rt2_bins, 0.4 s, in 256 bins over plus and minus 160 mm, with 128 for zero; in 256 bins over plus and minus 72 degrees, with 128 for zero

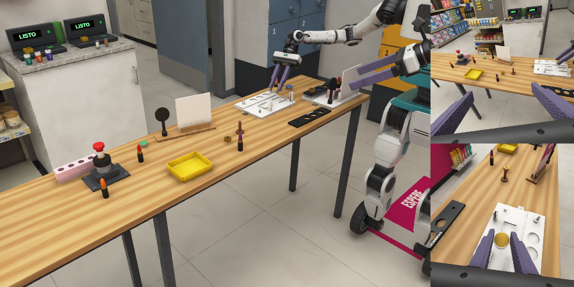R 356 -567 894, 66 14 -74, 21 -98 -1, 34. L 574 -57 1130, 32 -80 -50, -93 -37 0, 128. Base. Camera 1567 468 1531, -54 -67 -51, -76 65 -4

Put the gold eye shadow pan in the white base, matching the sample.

0 135 66 107 128 128 109 195 128 128 128 128 128 128 0 128 128 128
